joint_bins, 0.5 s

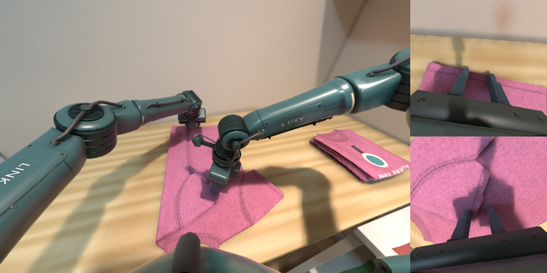R joints 111 29 -119 120 -85 58 -159, 373 -65 805, 6 13 -99, 91 -42 0, 33. L joints 91 -4 -110 41 78 -55 55, 701 -3 808, 57 0 -82, -1 -100 0, 40. Torso joints 264. Base. Camera 115 -8 1203, 78 -7 -63, -9 -100 0

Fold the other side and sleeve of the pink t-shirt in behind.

132 147 125 134 130 132 113 77 128 122 132 122 129 126 127 93 128 128 128 128
